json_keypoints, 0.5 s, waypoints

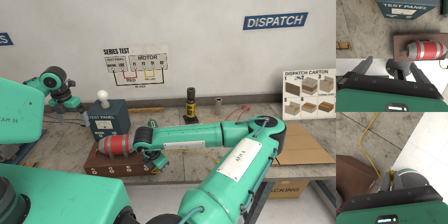R 430 -140 108, 20 -17 -96, -63 -77 0, 12. L 488 246 272, 0 0 -100, 0 -100 0, 110. Base. Camera -16 -287 720, 80 18 -57, 18 -98 -6
{"right": {"points": [405.6, -120.3, 224.3, 440.0, -128.1, 108.5, 420.0, -152.4, 108.5]}, "left": {"points": [488.2, 245.6, 392.5, 488.0, 180.6, 272.5, 487.9, 310.6, 272.4]}, "base": [0.0, 0.0, 0.000]}

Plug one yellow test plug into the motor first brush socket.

{"right": {"points": [367.6, -30.1, 201.0, 399.6, -22.6, 85.2, 397.8, -42.5, 85.1]}, "left": {"points": [488.0, 245.8, 392.4, 487.8, 180.8, 272.5, 487.8, 310.8, 272.4]}, "base": [-0.2, 0.1, 0.001]}
